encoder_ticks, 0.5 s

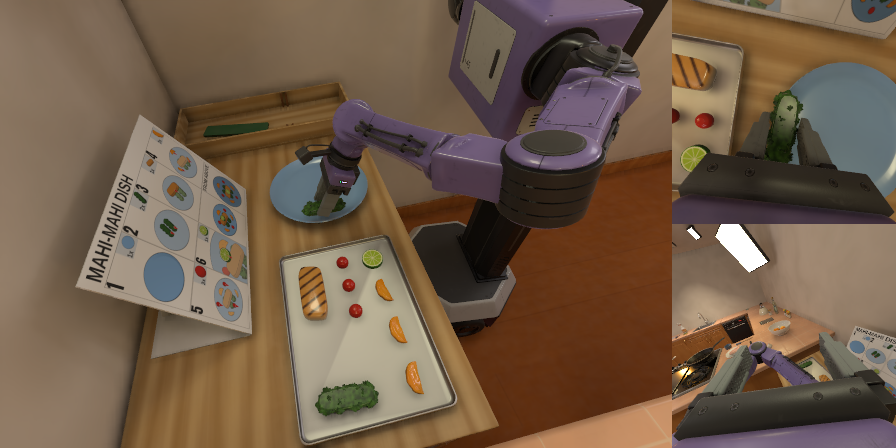R joints 167 38 56 118 56 -20 108, 371 78 554, 22 97 -7, 97 -23 -10, 94. L joints 99 53 69 117 41 82 53, 524 195 71, 41 5 -91, 10 -100 -1, 40. Torso joints 725. Camera 508 701 593, -1 -64 -77, -99 10 -7
3945,2481,2682,3385,2680,1815,3276,94,3180,2650,2838,3379,2518,2976,2647,40,725

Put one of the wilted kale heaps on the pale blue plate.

3945,2480,2683,3385,2680,1815,3276,94,3121,2360,2878,3219,2500,3032,2771,38,725
